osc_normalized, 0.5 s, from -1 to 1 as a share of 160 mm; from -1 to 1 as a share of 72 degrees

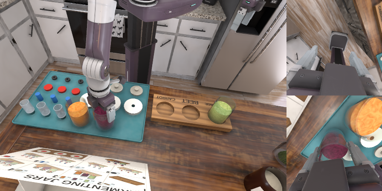R 308 -571 97, 0 -1 -100, -99 -14 0, 81. L 385 150 300, 0 0 -100, 0 -100 0, 94. Base. Camera 664 -715 641, -46 45 -76, 63 77 8

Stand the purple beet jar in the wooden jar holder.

[0.192, 0.332, 0.199, -0.001, 0.000, 0.168, -0.53, -0.002, 0.003, 0.000, 0.000, 0.000, 0.000, -1.00, 0.000, 0.000, 0.000]
